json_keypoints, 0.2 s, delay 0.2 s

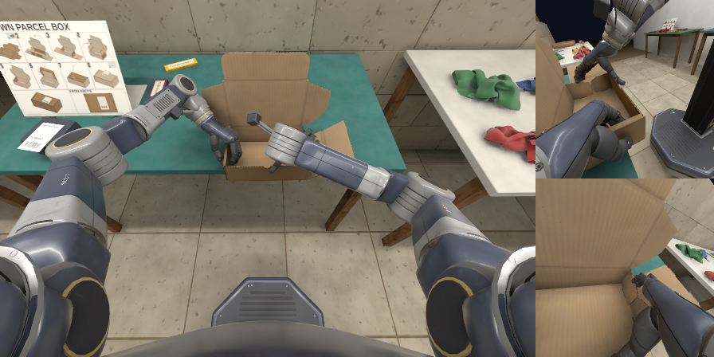R 516 -60 843, 15 15 -98, 79 -62 2, 96, tips 15 -37 105, 21 130 107, 4 131 108, -13 131 104, -31 125 83. L 499 128 823, -50 -2 -87, 10 99 -7, 3, tips 16 -40 123, 21 -59 125, 4 -58 124, -12 -56 121, -27 -57 109. Base. Head 0 58. Camera 102 1 1368, 53 0 -85, 0 -100 0
{"right": {"points": [497.9, -79.0, 960.4, 469.9, -24.7, 842.0, 561.1, -96.3, 844.4], "thumb": [15.1, -37.0, 105.2], "index": [21.2, 129.8, 106.8], "middle": [3.8, 130.8, 107.9], "ring": [-12.7, 130.5, 104.2], "little": [-31.0, 125.2, 82.9]}, "left": {"points": [558.9, 130.3, 927.0, 500.1, 140.0, 822.2, 497.8, 116.7, 824.0], "thumb": [15.7, -39.9, 122.6], "index": [20.7, -59.1, 125.0], "middle": [3.6, -57.6, 124.2], "ring": [-12.1, -55.5, 121.3], "little": [-27.4, -57.0, 109.1]}, "base": [0.0, 0.0, 0.000], "head": [0.000, 1.011]}

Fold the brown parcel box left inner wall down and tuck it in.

{"right": {"points": [498.6, -78.5, 956.8, 470.4, -24.4, 838.3, 561.5, -96.2, 840.7], "thumb": [15.0, -36.1, 105.8], "index": [19.2, 126.8, 108.8], "middle": [4.3, 130.5, 108.4], "ring": [-12.6, 130.6, 104.1]}, "left": {"points": [559.0, 129.8, 915.9, 500.0, 138.0, 811.2, 498.0, 118.1, 812.7], "thumb": [16.4, -52.7, 117.7], "index": [20.5, -49.6, 121.9], "middle": [4.6, -55.1, 123.1], "ring": [-12.1, -53.5, 120.3], "little": [-27.5, -56.9, 109.1]}, "head": [-0.002, 1.010]}
